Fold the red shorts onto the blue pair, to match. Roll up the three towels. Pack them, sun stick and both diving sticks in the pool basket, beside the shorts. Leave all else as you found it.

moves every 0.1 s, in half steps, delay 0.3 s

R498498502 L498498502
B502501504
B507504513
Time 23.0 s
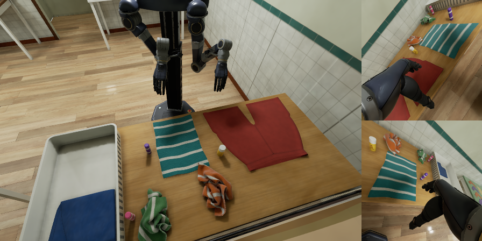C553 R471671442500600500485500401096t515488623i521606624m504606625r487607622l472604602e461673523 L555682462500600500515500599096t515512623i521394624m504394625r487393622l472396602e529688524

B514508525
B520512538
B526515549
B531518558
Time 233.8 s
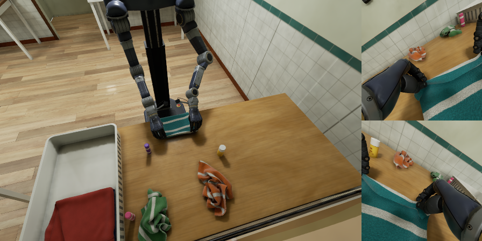C553 R469724385527591469524463410000t516539625i523555627m505553625r488547621l472549610e417682495 L514724398493591460475537589000t515460625i521447626m504449625r487453622l473451610e539669514

hold
B501500500
B507500500
B517500500
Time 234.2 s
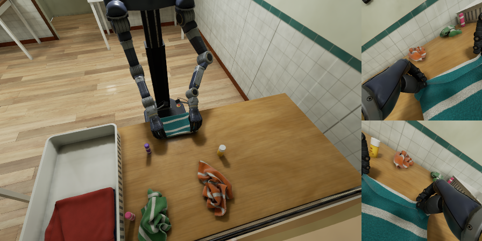C553 R469724385527591469524463410000t516539625i523555627m505553625r488547621l472549610e417682495 L514724398493591460475537589000t515460625i521447626m504449625r487453622l473451610e539669514

B529500500
B538500500
B544500500
B547500500
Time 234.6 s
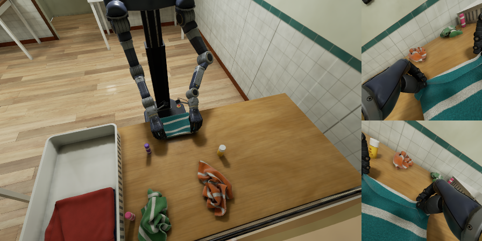C553 R470723381527591469524462411000t516539625i523555627m505553625r488547621l472549610e419682488 L515723394493591459475538589000t515460625i521447626m504449625r487453622l473451610e541669507

B546500500
B542500500
B536500500
B527500499
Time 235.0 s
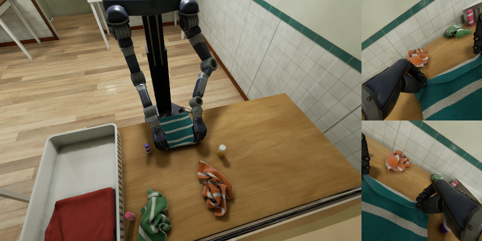C553 R476724361527591469524463410000t516539625i523555627m505553625r488547621l472549610e424682469 L521724373493591460475537589000t515460625i521447626m504449625r487453622l473451610e546669487

B516500499
hold
R497494507498500500500
hold
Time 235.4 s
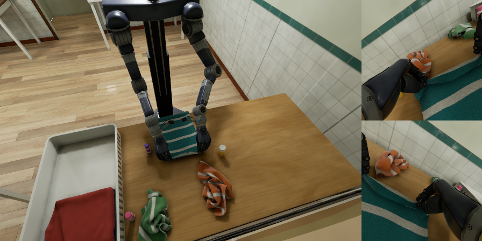C553 R479724347527591469524463410000t516539625i523555627m505553625r488547621l472549610e427682458 L524724359493591460476537590000t515460625i521447626m504449625r487453622l473451610e550669476

hold
hold
hold
hold
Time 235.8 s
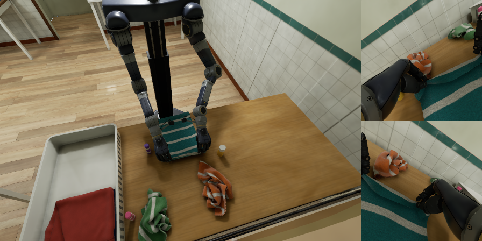C553 R479723348527591469524462411000t516539625i523555627m505553625r488547621l472549610e427682458 L524723360493591460476538589000t515460625i521447626m504449625r487453622l473451610e549669475

hold
hold
hold
hold
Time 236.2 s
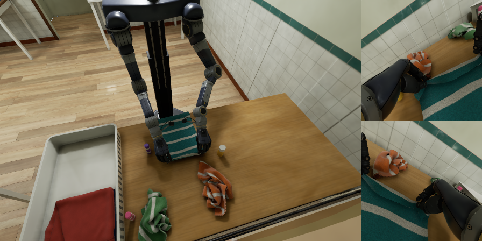C553 R479724346527591469524462411000t516539625i523555627m505553625r488547621l472549610e427682457 L524724359493591460476537589000t515460625i521447626m504449625r487453622l473451610e549669475

R495496507489500496500 L498496509489500496500
R493492516478500494500 L495494515478500494500
R493494522476500495500 L493494522476500493500
R493496522478500493500 L495496524476500493500
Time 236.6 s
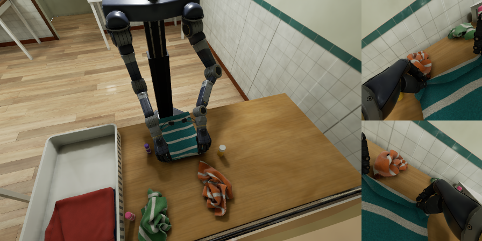C553 R479723347527591468524461411000t516539625i523555627m505553625r488547621l472549610e426683459 L524723359493591459476539589000t515460625i521447626m504449625r487453622l473451610e548671477

R493504522480500494500 L495500524478498494500
R493506522483500496500 L495506524483500496500
R493506524485500495500 L497506523485500495500
R493506524485500495500 L495506526485500495500
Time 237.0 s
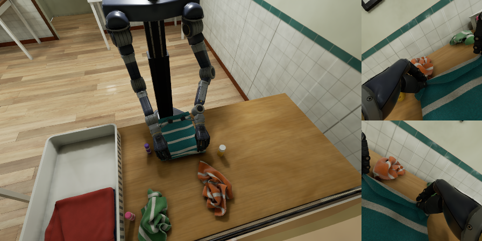C553 R478722351531582453522445419000t516540625i523555627m505553625r488547621l472549610e423686466 L524722363498582443478555581000t515460625i521446626m504448626r487453622l473451610e537681489

R493506524487500497500 L493506524487500497500
R494508522491500498500 L493506522491500498500
R496510519494500499500 L494508520493500497500e497504513
R494512520496500499500 L496510519493500497500
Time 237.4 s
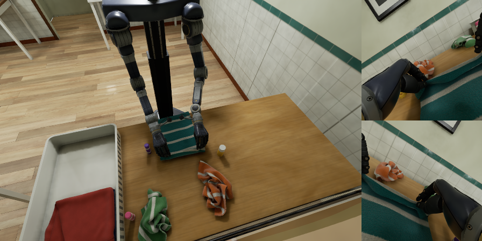C553 R477724355534575443520435426000t516540625i523555627m505553625r488547621l472549610e420687472 L522724368500576434480564574000t515460625i521446626m504448626r487453622l473451610e531684496

R494512520 L496512519
R493512516 L496510517
R496506509 L496506511
R499502504 L499502504
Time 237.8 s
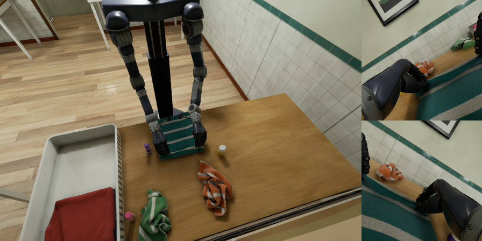C553 R476726359535572440519432429000t516544624i522549625m505554626r488547621l472549610e419687475 L521726372501572431481568571000t515460625i521446626m504448626r487453622l473451610e531685499

hold
hold
R497496507498500500500 L499496506
R494492511 L501494512
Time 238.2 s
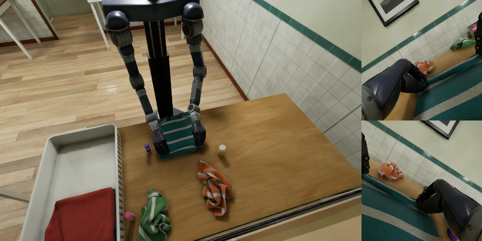C553 R475727361535572440519432429000t515544624i522550625m505554625r488547621l472549610e418688476 L520727373501572431481568571000t515460625i521446626m504448626r487453622l473451610e531685500

R493494514 L499494515
R493498514 L497496515
R495502513 L497502515
R497504513 L499502513
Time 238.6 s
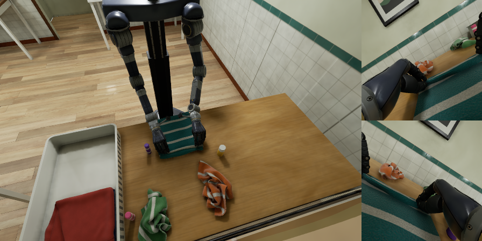C553 R475727362535572440520431430000t516544624i522550625m505554625r488547621l472549610e417688478 L520727375501572431481568571000t515460625i521446626m504448626r487453622l473451610e529686502

R496508511 L500506510
R495508507 L498508509
R497506505 L501506506
L501502504
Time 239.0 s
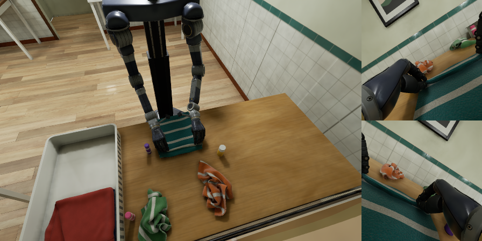C553 R474728365535572440520432430000t516544624i522550625m505554625r488547621l472549610e416688480 L520727377501572431481568571000t515460625i521446626m504448626r487453622l473451610e528686505

hold
hold
R500500498 L502498498
R498502492 L503498493
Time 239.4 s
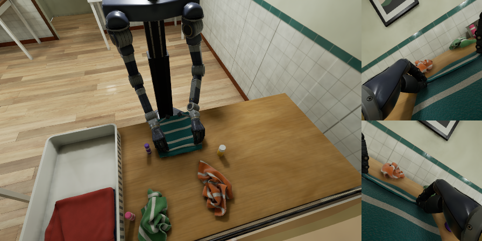C553 R474729365535572440520431430000t516544624i522550625m505554625r488547621l472549610e416688480 L520729378501572431481568571000t515460625i521446626m504448626r487453622l473451610e528686505

R500504490 L504498491
R500504490 L504498489
R502502489 L504498489
R502500489 L504498491
R500502490 L504498491
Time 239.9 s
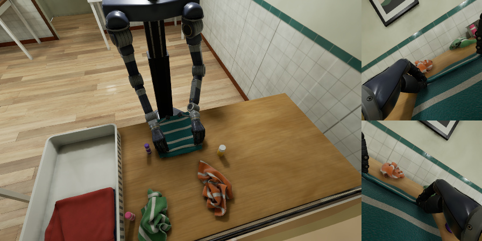C553 R474729364535572440520431430000t516544624i522550625m505554625r488546621l472549610e417688478 L520729376501572431481568571000t515460625i521446626m504448626r487453622l473451610e530686502

R500502490 L506498490
R502500489 L504498491
R502500489 L504498491
L505498493
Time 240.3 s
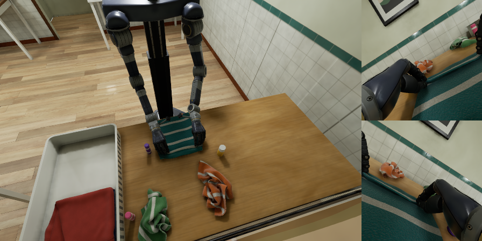C553 R475729361535572440520431430000t516544624i522550625m505554625r488546621l472549610e418688476 L520729374501572431481568571000t515460625i521446626m504448626r487453622l473451610e531685500

hold
hold
L500498502
R498500498
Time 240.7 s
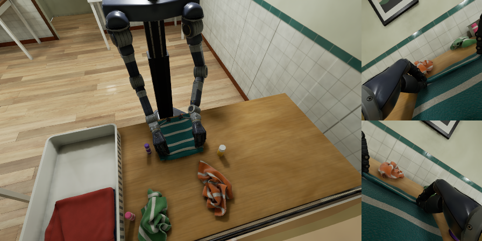C553 R475729359535572440519431430000t516544624i522550625m505554625r488546621l472549610e419687474 L521729372501572431481568571000t515460625i521446626m504448626r487453622l473451610e532685498

R501494494 L503490495
R502486489502500500500 L504482491
R503482485 L505480487498500500500
R502482483 L505482485
R504484483 L505484485
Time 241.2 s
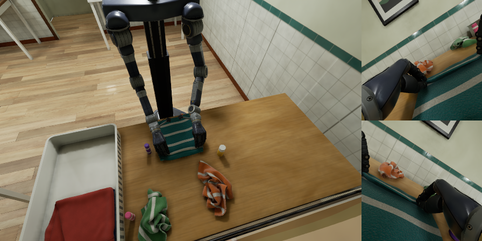C553 R475728359535572440520432430000t516544624i522550625m505554625r488546621l472549610e419687474 L521727371501572431481568571000t515460625i521446626m504448626r487453622l473451610e532685497

R504486481 L506486482
R504488479 L506488482
R504490479 L506490480
R504494479 L506494480
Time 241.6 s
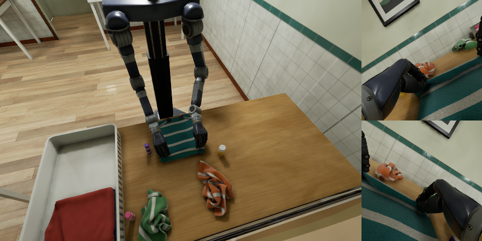C553 R477725355535572440519432429000t516544624i522550625m505554625r488546621l472549610e420687470 L522724367501572430480569570000t515460625i521446626m504448626r487453622l473451610e533684494

R504498479 L508496480
R506498478 L506498480
R504500479 L508500480
R504500479500502500500 L506502480
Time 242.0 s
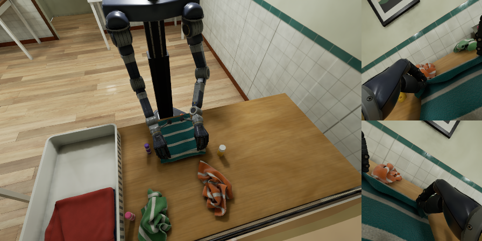C553 R478724350535572440519432429000t516544624i522550625m505554625r488546621l472549610e422686466 L524723363501572430481569570000t515460625i521446626m504448626r487453622l473451610e535682489

R504502481 L506502480
R504508481 L506506480
R502510481 L504510483
R501514487 L504514489
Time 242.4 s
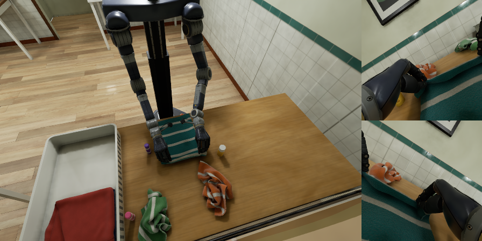C553 R479725345535572440519432429000t516544624i522550625m505554625r488546621l472549610e425684461 L525724358501572430480569570000t515460625i521446626m504448626r487453622l473451610e537679483

R499516496 L502516498
R498508500
L500500502
hold
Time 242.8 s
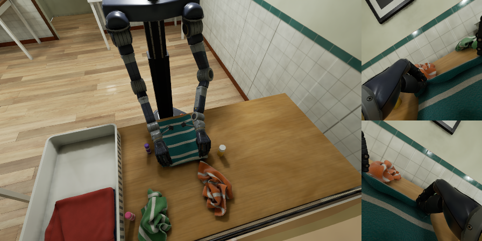C553 R480728342535572440519432429000t516544624i522550625m505554625r488546621l472549610e426682456 L526727354501572430480569570000t516460625i521446626m504448626r487453622l473451610e537676477

hold
R497506503 L499504504502500500500
R497508505 L497508507
R496504509 L496506511
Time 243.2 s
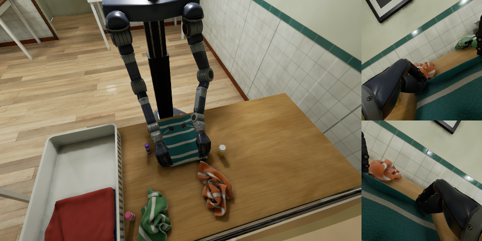C553 R480728342535572440519432429000t516544624i522550625m505554625r488547621l472549610e426682456 L526727354501572430480569570000t516460625i521446626m504448626r487453622l473451610e537676477

R495502513498498502500 L497500513
R495500513 L497498513
R495498513500500500500 L497498513
R495498515 L497496515
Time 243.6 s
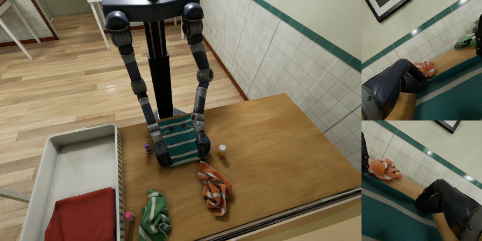C553 R480730343534572440519432429000t516544624i522550625m505554625r488547621l472549610e426682457 L526729356501572431481568571000t516460625i521446626m504448626r487453622l473451610e537677478

R495496513 L497494515
R495496513 L497496515
R495498513 L497496515
R495498513 L497496513
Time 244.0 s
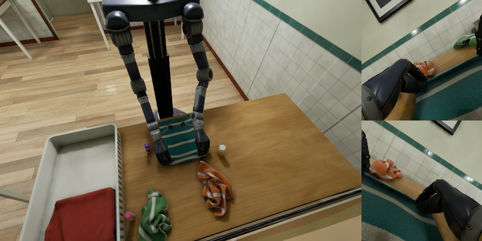C553 R479729346534572440520432429000t516544624i522550625m505554625r488547621l472549610e424684460 L525728358501572431481568571000t516460625i521446626m504448626r487453622l473451610e537679482

R495498513 L497498513
R495502513 L497500515
R497500513 L497500513
R496500509 L498500509
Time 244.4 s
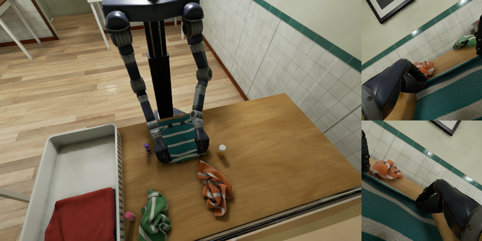C553 R478729348535572440520432429000t516544624i522550625m505554625r488547621l472549610e423685463 L524728361501572431480568571000t515460625i521446626m504448626r487453622l473451610e536680485

hold
hold
hold
R502494498 L502498500
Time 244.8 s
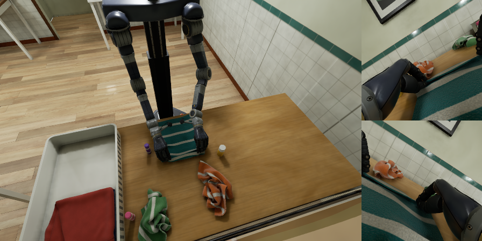C553 R478729350535572440520432429000t516544624i522550625m505554625r488547621l472549610e423685465 L523729363501572431481568571000t516460625i521446626m504448626r487453622l473451610e536681487

R501488496 L504496499
R503486493
R502486491 L502496500
R502486491 L502494498
R502484489 L501494496
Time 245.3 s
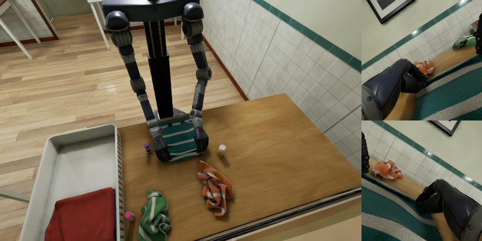C553 R478728349534572440520432429000t516544624i522550625m505554625r488547621l472549610e423685464 L524728362501572431481568571000t516460625i521446626m504448626r487453622l473451610e536681487

R500486490 L501496496
R500488492500502498500 L502496498
R500494498 L500496502
R497502507
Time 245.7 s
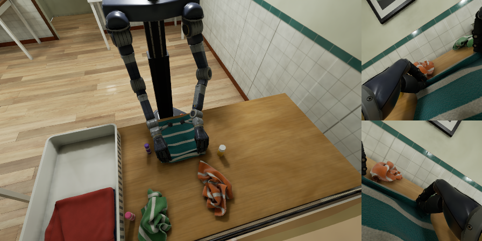C553 R479725347534572440520432429000t516544624i522550625m505554625r488547621l472549610e423685463 L524728361501572431481568571000t515460625i521446626m504448626r487453622l473451610e537680486

R495506513 L499498506
R495506515 L500498508
R495506513 L498500509
R495508513 L498500509
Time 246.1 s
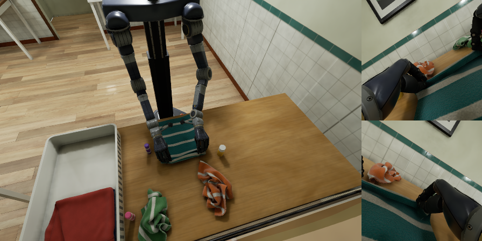C553 R479725347535572440519432429000t516544624i522550625m505554625r488547621l472549610e424685463 L524728361501572431480568571000t516460625i521446626m504448626r487453622l473451610e536680486

R495508513 L500500508
R495508513 L500502508
R495508513 L498502509
R496508511 L498500509
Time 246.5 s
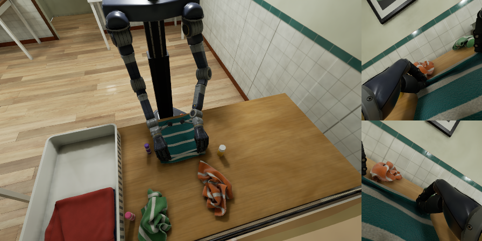C553 R478727350535572440519432429000t516544624i522550625m505554625r488547621l472549610e423685466 L524728363501572431480568571000t515460625i521446626m504448626r487453622l473451610e536681487

R498506509
L499498504
hold
hold
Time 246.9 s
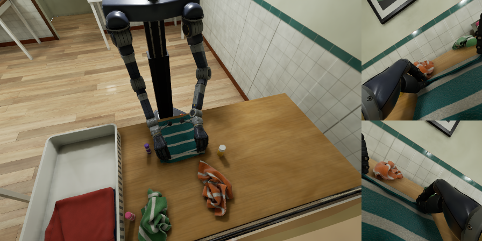C553 R478729352535572440519432429000t516544624i522550625m505554625r488547621l472549610e422686467 L523728364501572431480568571000t516460625i521446626m504448626r487453622l473451610e536681488

R498500502509500504500t503528485r500501500 L501500504511498502500m500509495
R497498505518500506500t502517491i498492496m500496497r499506501l499505501 L499498504519498504500t502478490i499512495m500502497r499495500l499495500
R497498507520498506500t500497499i499508500m499507499r499517502l498514501 L497496505519498504500t500500497i499496498m500490499r500488501l496485501
R497498505520498506500t499482501i499515500m500511499r500518500l499520500 L499494504517500504500t499516500i499486500m501485501r499480500l499480500
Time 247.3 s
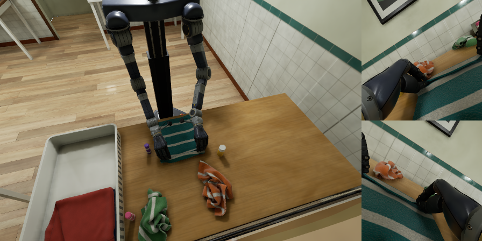C553 R478729352534573440519433429000t516544624i522550625m505554625r488547621l472549610e422686467 L523728364501573432480567571000t516460625i521446626m504448626r487453622l473451610e535682489

R497496503518500506500t499477502i499516500m500513500l501517499 L499492504517500504500t499519500i499485500m501487500r500486500e493500497
R501494504515500505500i499514500m500510501r501507499l502509499 L496490501515502505500t500518500i500487499m500490500r501493499e508496492
R501494504515500505500t500493500i499507500r500506500l502504499 L496492501513502503500t500512500i500495499m500495500r501494500l501495499
R501496504517500504500t500497500m500501500 L497494503517500504500t500508500i500499500
